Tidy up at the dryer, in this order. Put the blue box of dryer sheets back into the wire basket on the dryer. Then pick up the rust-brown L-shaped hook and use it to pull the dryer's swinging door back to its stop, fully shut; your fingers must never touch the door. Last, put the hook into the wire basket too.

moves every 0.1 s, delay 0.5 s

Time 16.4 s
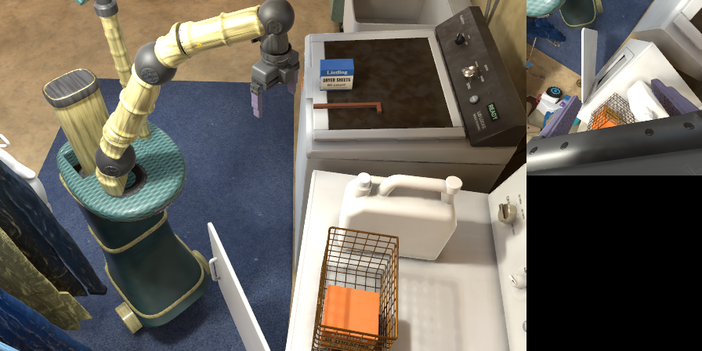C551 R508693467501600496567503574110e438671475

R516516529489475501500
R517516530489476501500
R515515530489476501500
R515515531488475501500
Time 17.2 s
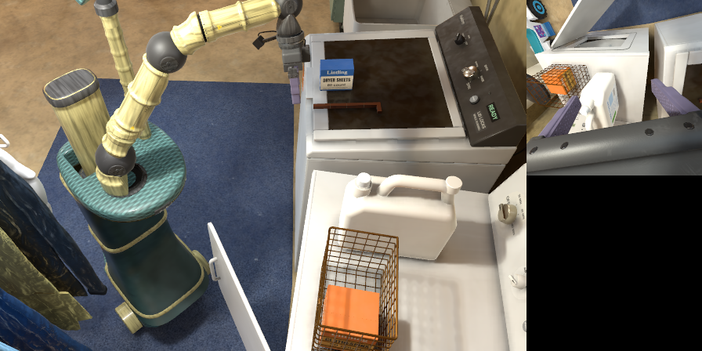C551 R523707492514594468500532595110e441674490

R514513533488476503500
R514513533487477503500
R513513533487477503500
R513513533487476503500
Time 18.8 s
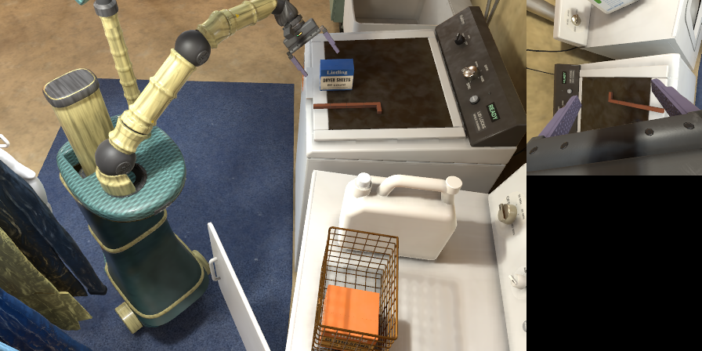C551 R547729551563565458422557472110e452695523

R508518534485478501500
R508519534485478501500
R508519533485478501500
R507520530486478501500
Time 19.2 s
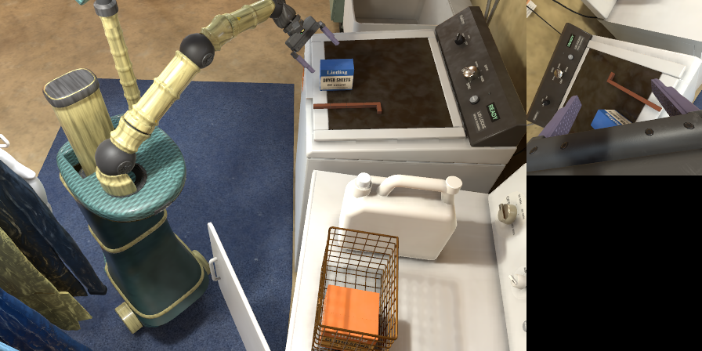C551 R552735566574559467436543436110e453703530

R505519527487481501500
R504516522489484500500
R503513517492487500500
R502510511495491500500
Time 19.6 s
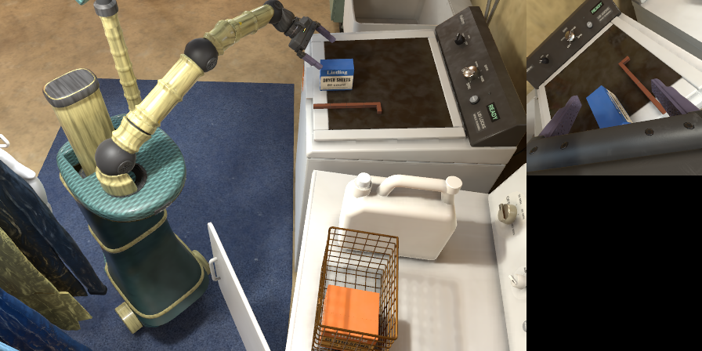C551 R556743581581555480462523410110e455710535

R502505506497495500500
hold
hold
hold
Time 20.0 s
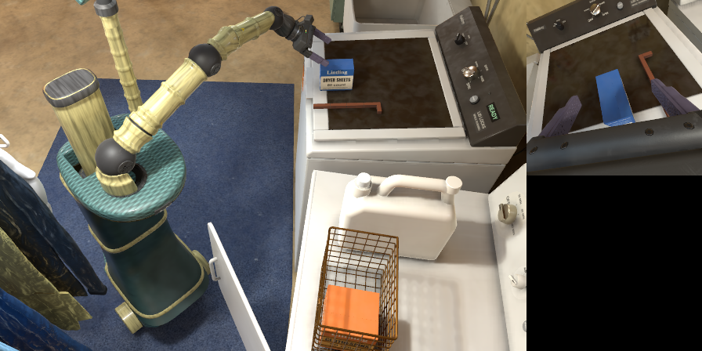C551 R558751593584553492488504401110e456718538

hold
hold
R499502500
hold
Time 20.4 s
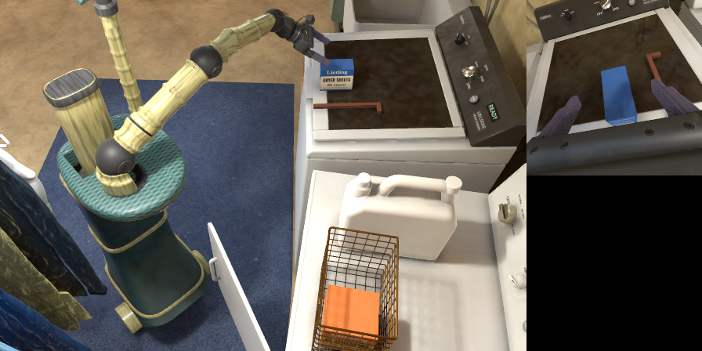C551 R559752595585553495495500400110e457720539

hold
R500503499500500500492
R503513499
R507523500500500500490
R509531501
R509533500500500500494
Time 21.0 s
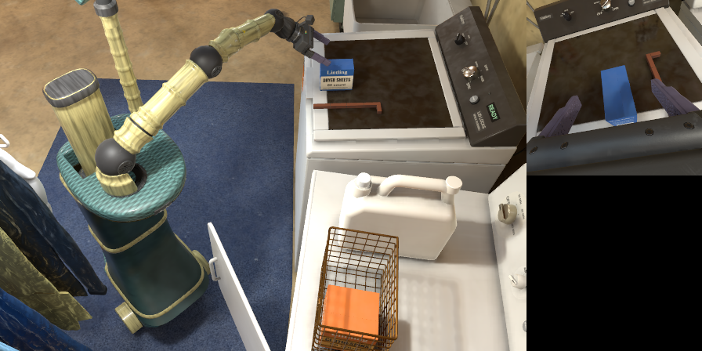C551 R559752595585553495494500400110e457720539

R508528500
R506520500
R502512500
hold
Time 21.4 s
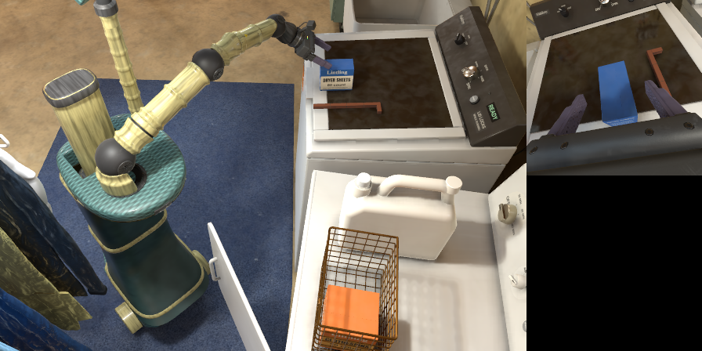C551 R561759595585553495494500400092e458723540

hold
R500500500500499500460
R500501500500500500460
R500501499500500500460
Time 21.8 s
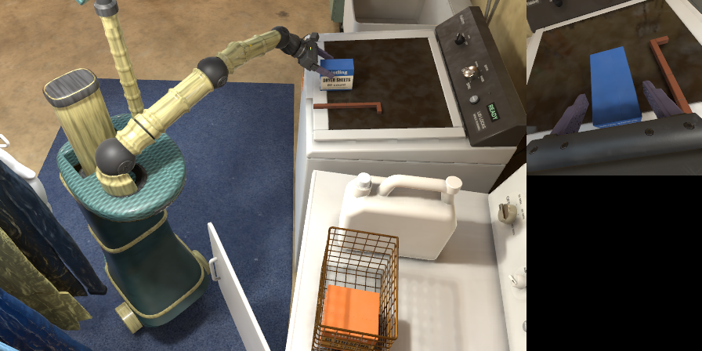C551 R564770595585553495494500400086e461731541

R499501500500500500460
R500501500500500500490
R500501500500500500490
R500501500501500500490
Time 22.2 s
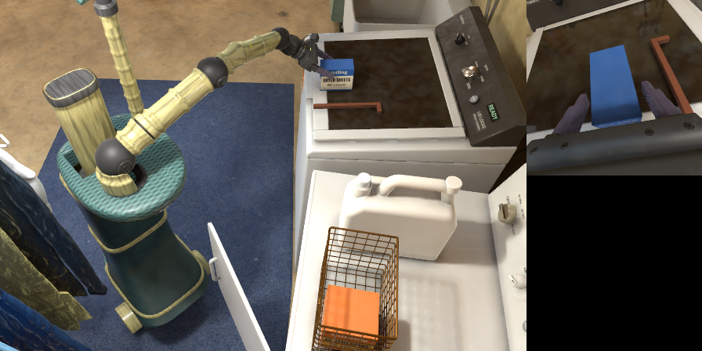C551 R564770595585553496495500400071e461731541

hold
hold
hold
hold
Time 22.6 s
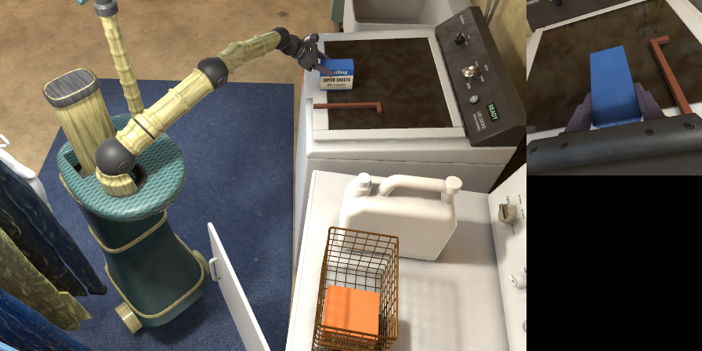C551 R564770595585553495495500400058e461732541

hold
R497488498
R496474493500500500500
R499463479499502501500
R502463465499504502500
R506465457499505502500
R507467455499505502500
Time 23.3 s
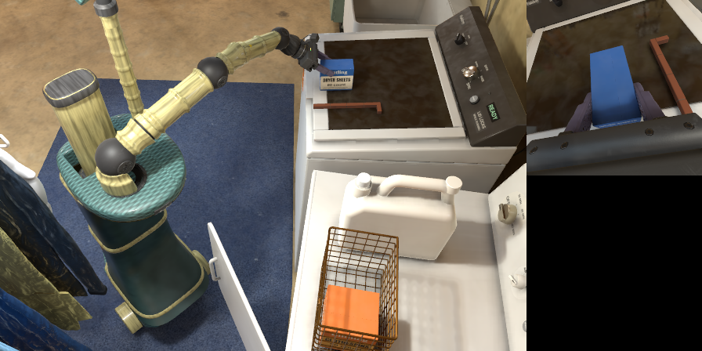C551 R564770595585553495495500400058e461732541

R506469455499505502500
R505470454499505502500
R504470452499505502500
R504471451500505501500
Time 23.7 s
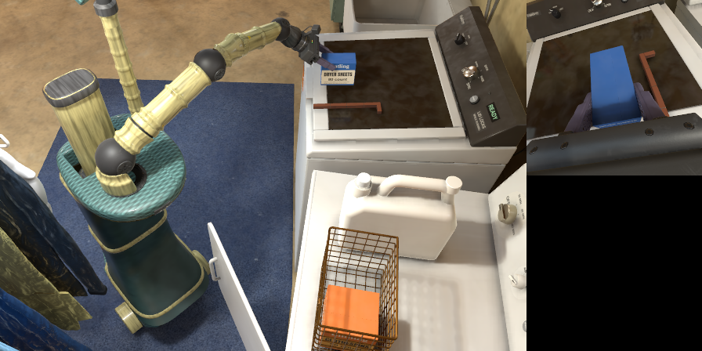C551 R564756586584555493492499400058e460718535

R504472451500504501500
R503473451499504501500
R502474450499505501500
R501475450500505501500
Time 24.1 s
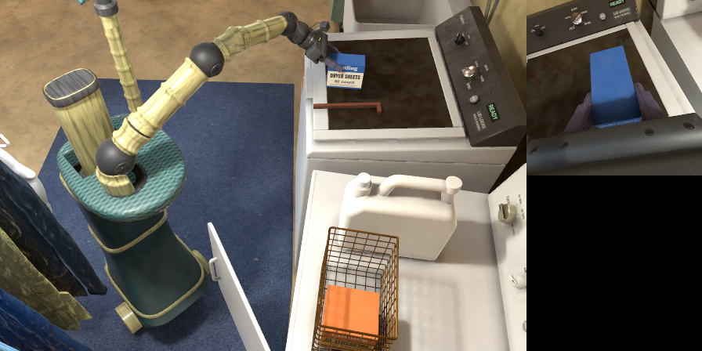C551 R567742566581557486484497401058e460705524

R501475450500504500500
R500475450499504500500
R499476449499505500500
R499478449500505499500
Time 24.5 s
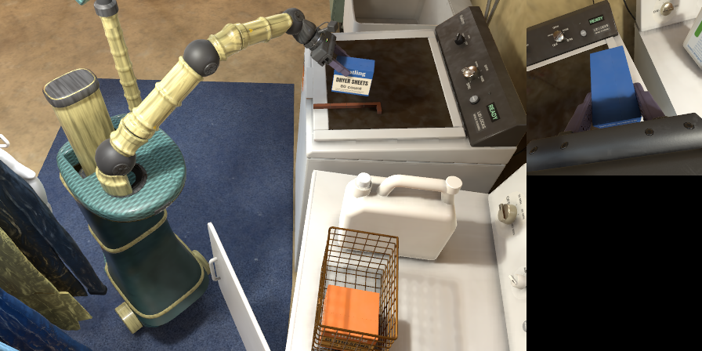C551 R569730544578559480478497403058e458694511

R499478448500504499500
R498478448500504499500
R498479448499504499500
R497481448499504499500
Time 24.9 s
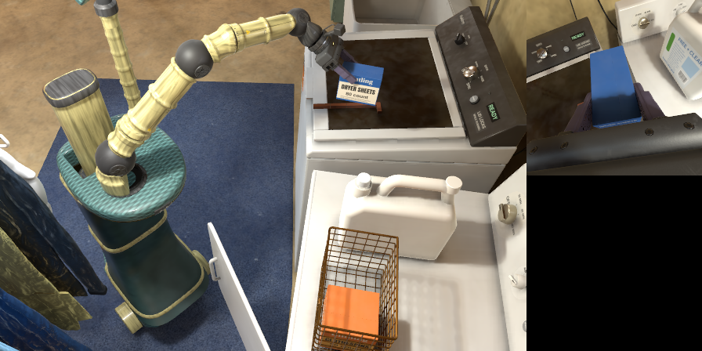C551 R569718522576560475471496404058e455687500

R496482447499504499500
R495483447500504499500
R495485446500504499500
R495486446499504498500
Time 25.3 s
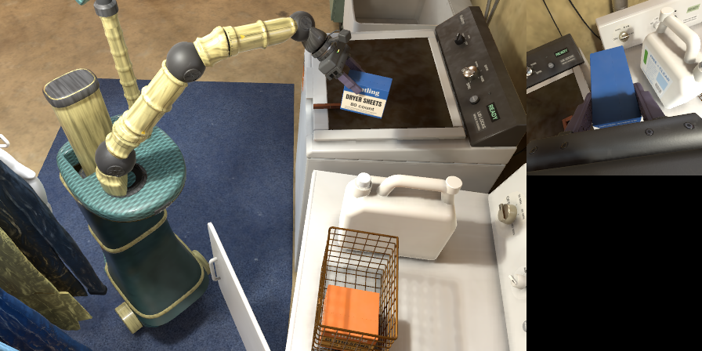C551 R569708499575559470465496406058e452681489

R494488445499504498500
R493490445499505499500
R493493445499504499500
R493497445499504498500
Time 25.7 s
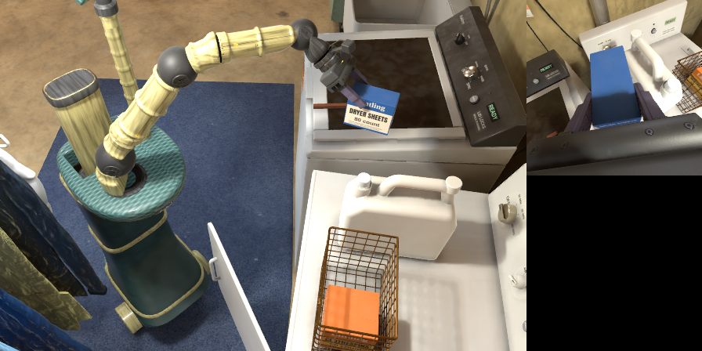C551 R567700476573558465459496409058e448678480

R492500444500504498500
R492503444500504499500
R492507445500504500500
R492512446500504500500
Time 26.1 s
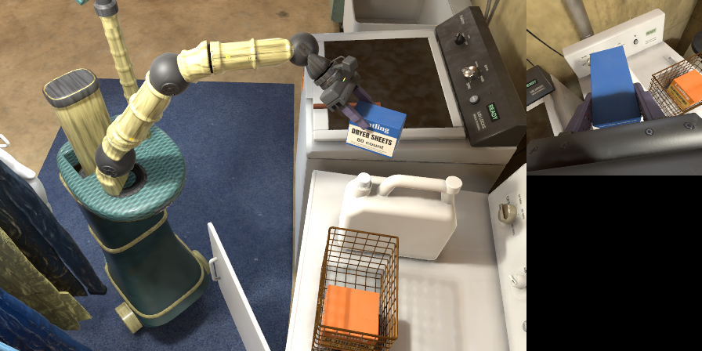C551 R565695452572557460454496412058e446676471

R492516448500503499500
R492520449500503499500
R493524450500503500500
R493527452501503500500
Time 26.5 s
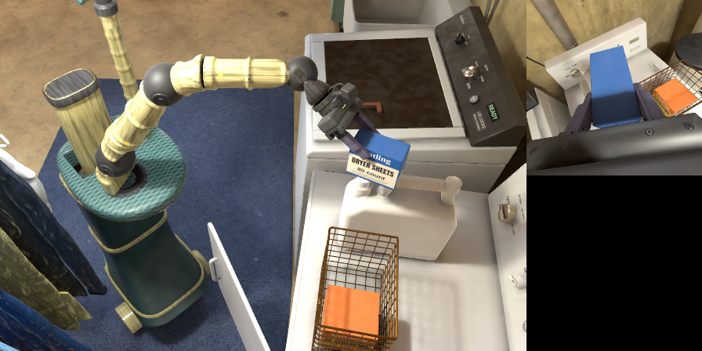C551 R562694427570556456449497414058e444676461

R492530454502503500500
R492532456502503500500
R492534459
R493533463501502500500
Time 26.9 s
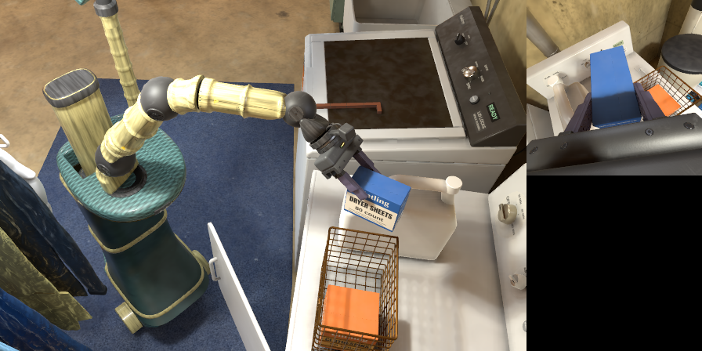C551 R559701403568556452444497417058e443678452

R494525472
R496516482501501500500
R498509492
hold
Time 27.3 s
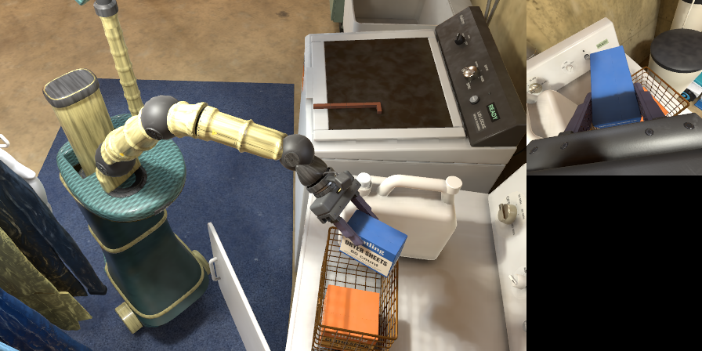C551 R556714383566557451441499419058e444683441

hold
hold
hold
R498511500
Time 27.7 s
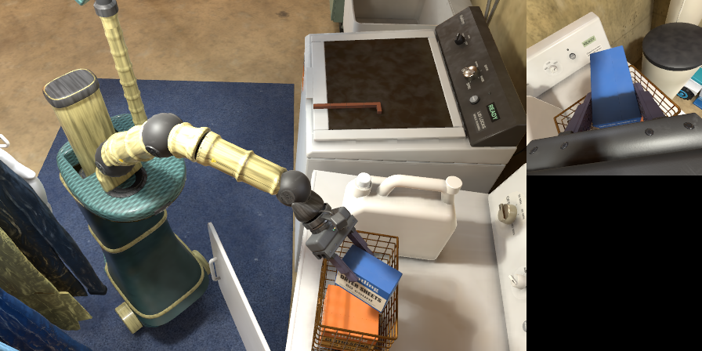C551 R553725370564558451439500421058e445688433

R497523500500500500500
R498530500
R498532501
R497534501
R497533501501501500500
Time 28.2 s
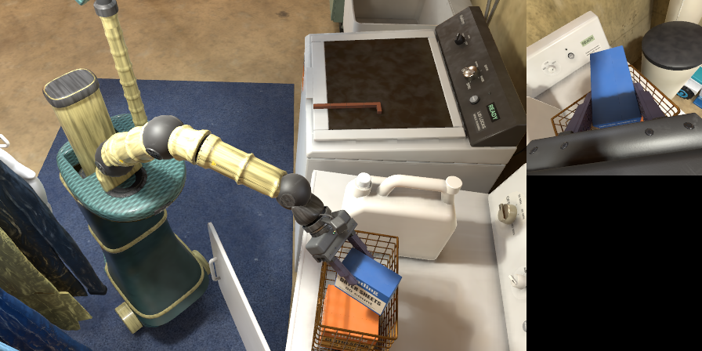C551 R553726369564559451439500421058e445688433

R497528500
R498521501
R498513500
R499507500
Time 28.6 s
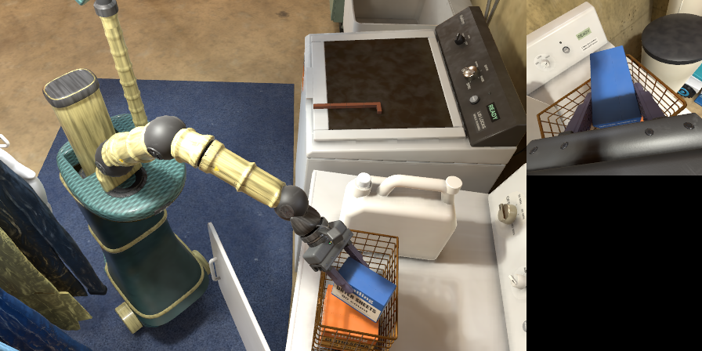C551 R552738369564559451439500421058e446689433

R499504500
R499504501500500500524
hold
R500503500
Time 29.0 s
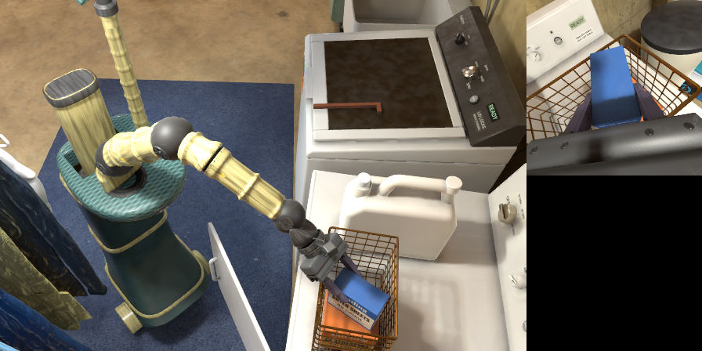C551 R552750369564559451438501421058e449691435

hold
hold
hold
R494489504
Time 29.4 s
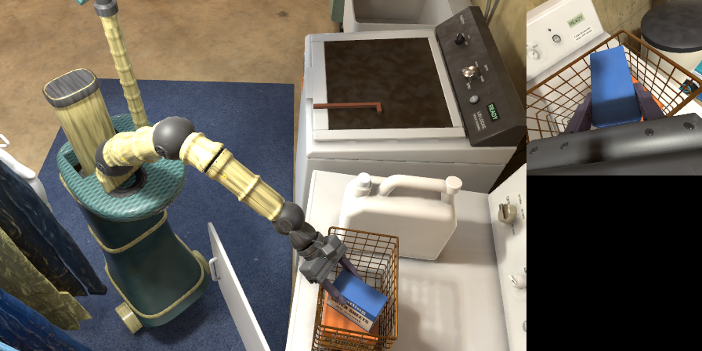C551 R551752369564559451438501421062e450691435

R490476510
R489466520500499500500
R493463530500498499500
R499463539500498498500
R503464546500497497497
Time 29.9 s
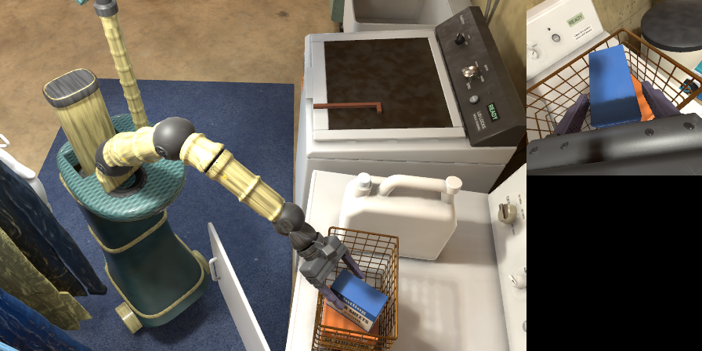C551 R551752369564559451438501421082e450691435

R505466550500496497500
R505470552501496497496
R506473553501496497500
R506475555501495498495
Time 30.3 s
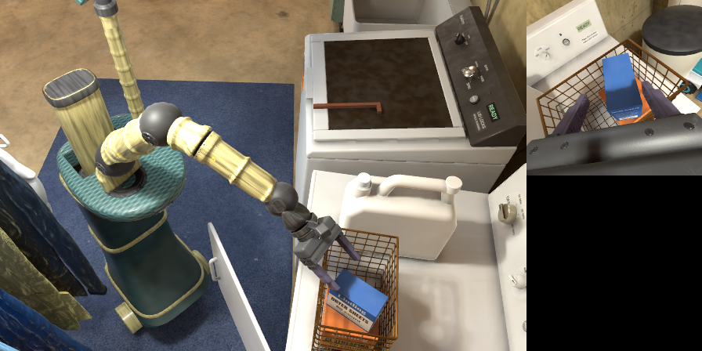C551 R547739377565559452440501420082e443682440

R505480557501495498500
R504485558502495499496
R505491560502494500500
R505496561501493500495
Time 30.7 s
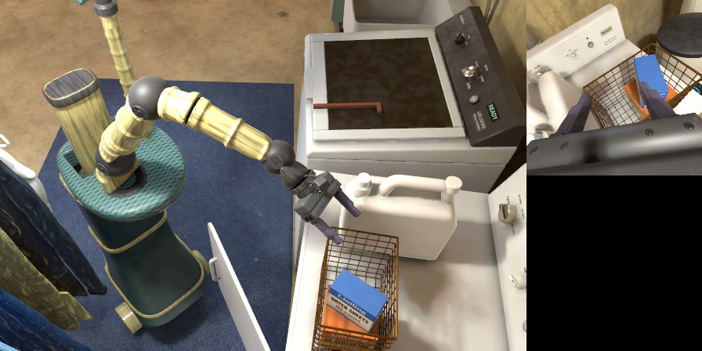C551 R549723398570556455444504417075e437674452

R504502561501493501500
R503506561501493501495
R503512560501494502500
R503517559501494503495
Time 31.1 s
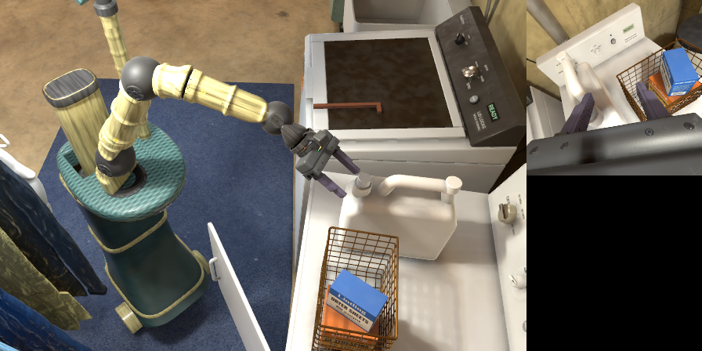C551 R552714423575554462450507414066e432669462

R502520558500493504500
R500523557500494504496
R500525557500494504500
R499527556500494504500
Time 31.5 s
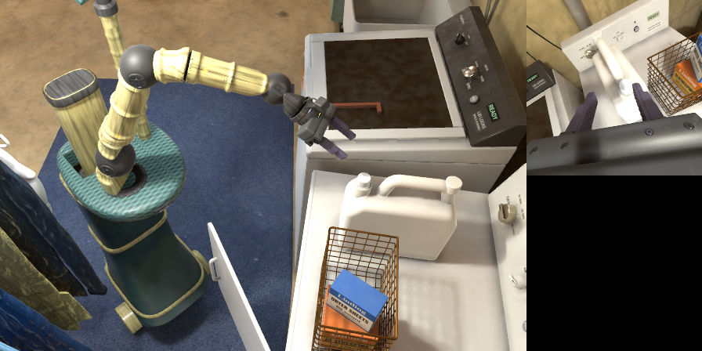C551 R554713450578555470459509409056e431668470

R499529554500494504500
R498530553499494504500
R497531553499495504500
R496532552500495504500
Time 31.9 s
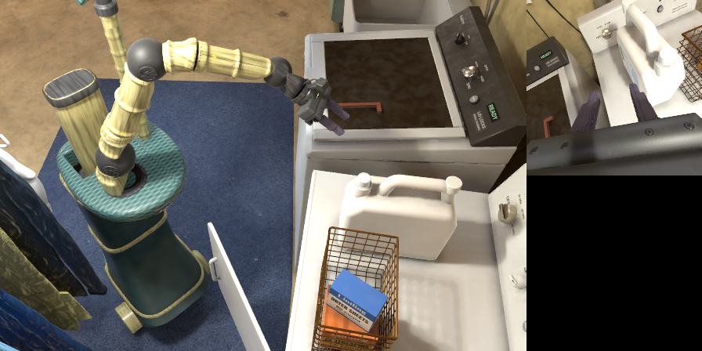C551 R555721476577560478467507406047e434669477

R495533551500495503500
R495534551499495503500e512513527
R495534551499495503500
R494535551500496503500
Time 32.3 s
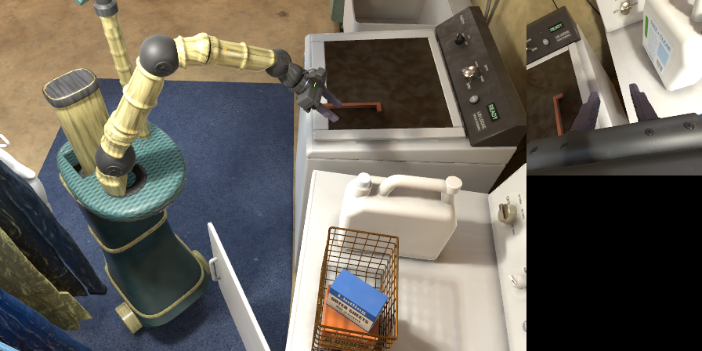C551 R554733500575564484476504403047e440672485

R493536548500496502500
R493536548500496502500
R493536547500496502500
R493536543499496501500
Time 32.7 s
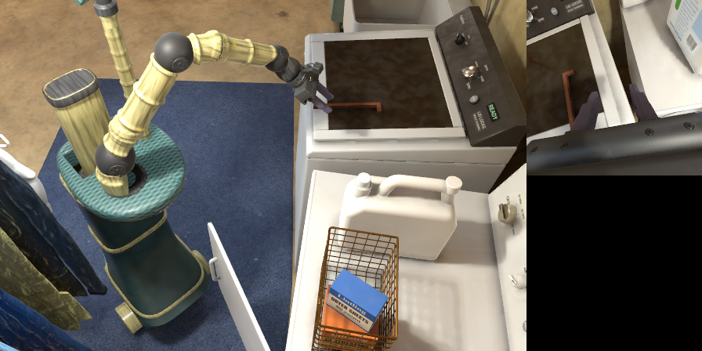C551 R553747523573568489483502402047e446678496

R494532536499496501500
R495526530500497501500
R496519521
R497513514500499500500
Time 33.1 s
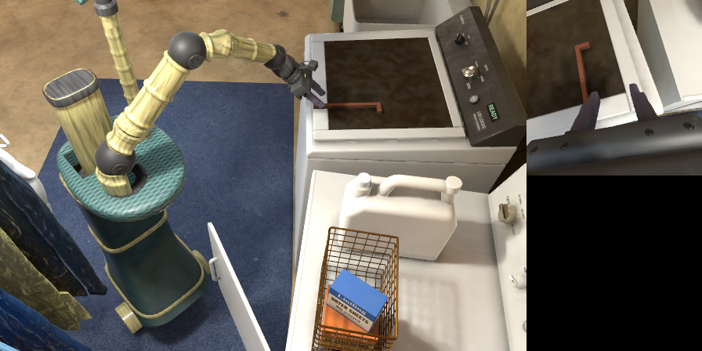C551 R550762545571571493489501401047e452687509

R498506507
R499503501500499500500
hold
hold
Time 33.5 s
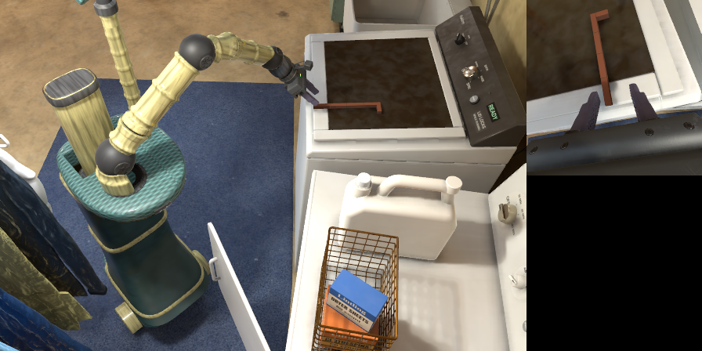C551 R548776561569572496494500400047e455696519

R505508500
R510516500
R512518499
R510515499500500500493
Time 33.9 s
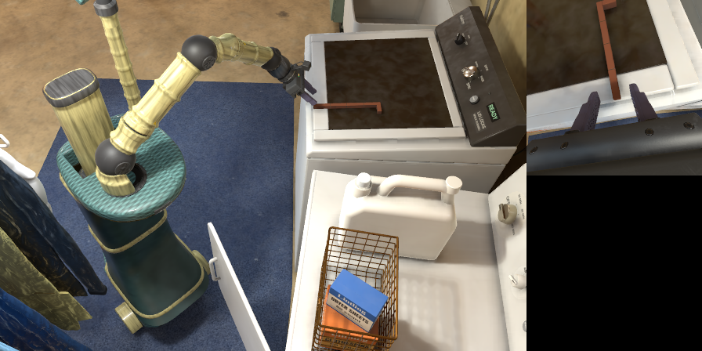C551 R547779565569572497495500400047e456699522

R505510500
R501507500500500500483
R499505500
R499504500
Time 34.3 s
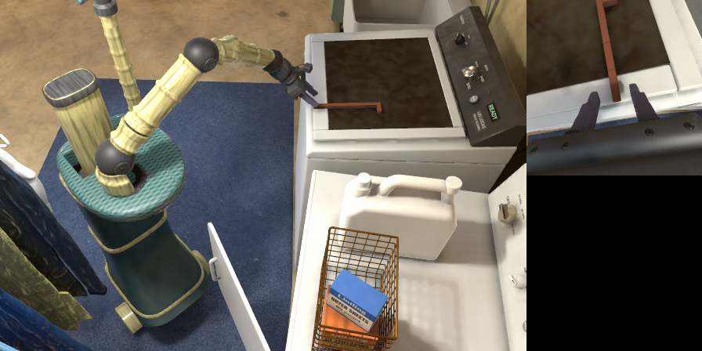C551 R549783565569572497496500400047e458701523

hold
hold
R500501500500500500471
hold
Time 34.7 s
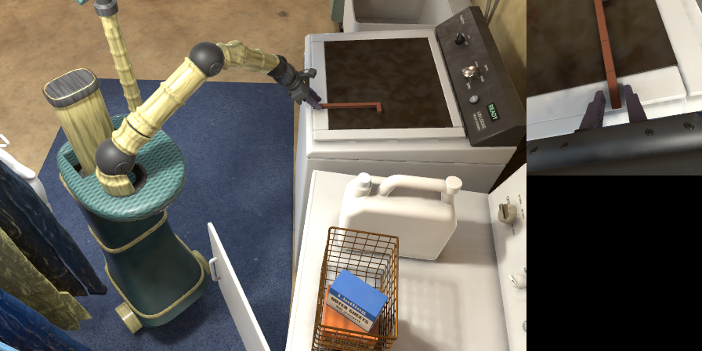C551 R552787565569572497495500400029e460705524

hold
hold
hold
hold
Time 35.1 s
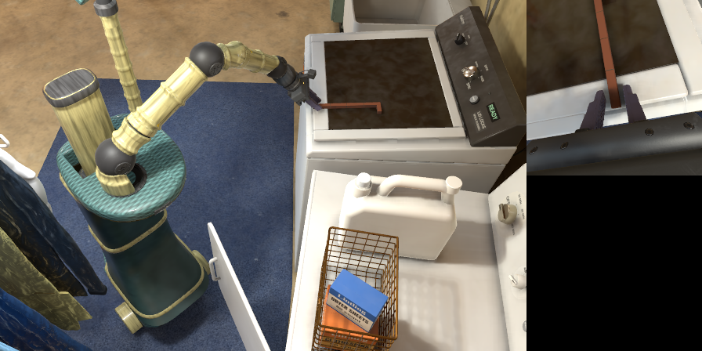C551 R552788565569572497496500400029e460706524

R497488498
R494475495501502499500
R491467485504509496500
R489467476507516493500
R489469470509521491500
R488472467510523490500
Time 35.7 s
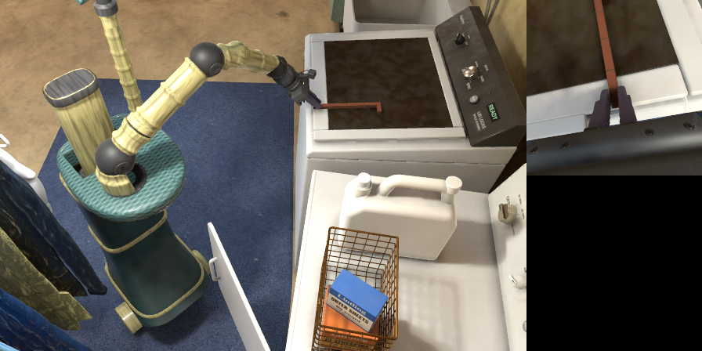C551 R552788565569572497496500400013e460706524

R488475465511523490500
R487477463512523489500
R487479462512523488500
R487480462511523488500
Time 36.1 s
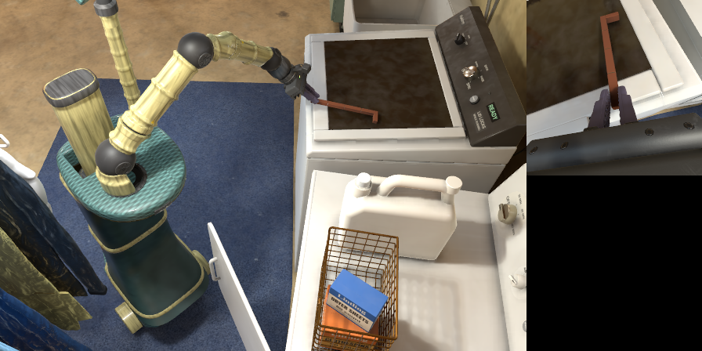C551 R548774557572568490479508403014e454696521

R488482461511522488500
R488484460512522488500
R488486460512521487500
R488488459512521486500
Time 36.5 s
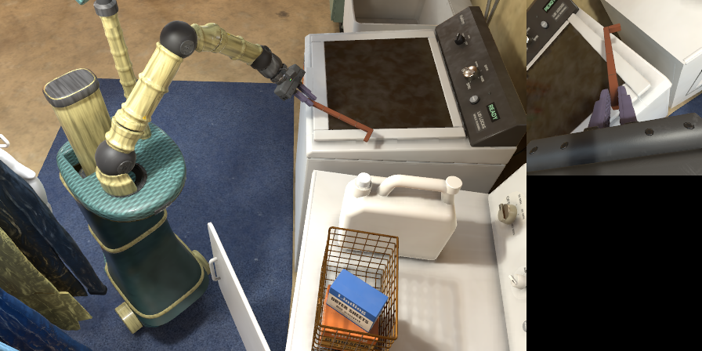C551 R542763541576560475450531419013e443686520

R488489459512521486500
R488490459512521486500
R488491459511521485500
R487492459511520485500
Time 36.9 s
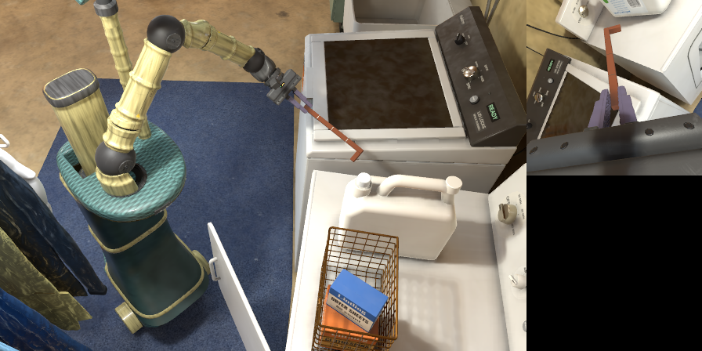C551 R536755524575553460434554448013e436680518

R487493459511520485500
R486494458511520485500
R485495459511520484500
R485496460511520484500e495496495
